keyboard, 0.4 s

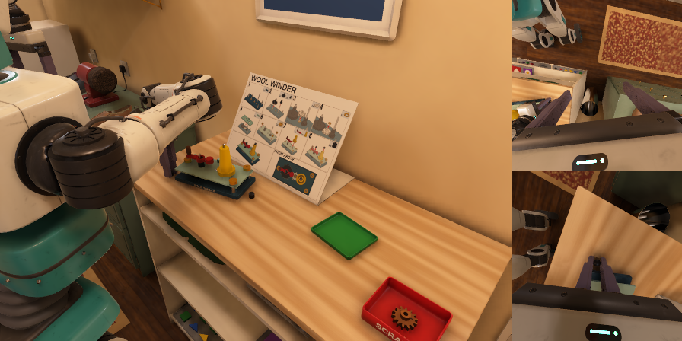R -297 593 924, 0 100 0, 48 0 88, 17. L -630 321 949, 0 100 0, -89 0 46, 128. Base. Camera 1454, -2 54 84, 100 3 0

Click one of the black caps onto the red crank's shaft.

R> d11 r64 s1 x17
